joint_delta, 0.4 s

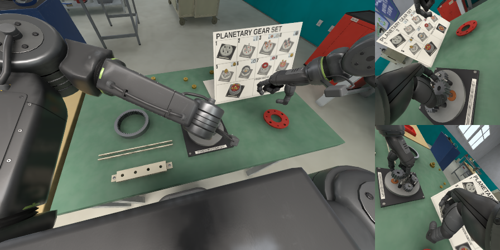R joints 89 106 -73 132 106 -65 -8, 353 -343 181, 1 0 -100, 82 58 0, 26, tips 14 13 90, 13 66 92, 5 37 62, -8 34 55, -18 33 49. L joints 107 -1 -103 121 59 -68 94, 330 -151 93, 0 0 -100, -78 62 0, 16, tips 13 -20 104, 16 -59 105, 6 -38 53, -8 -36 47, -18 -35 43. Torso joints 643. Base. Head -13 57. Camera 121 -18 480, 53 -12 -84, -22 -98 0

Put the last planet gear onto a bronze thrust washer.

R499501499500499502499501t500500500i500500500m500500499r500500499l500500500 L463484514507465412557485t505472490i501529488r500501500l500500500 T501 B500500500 E501500
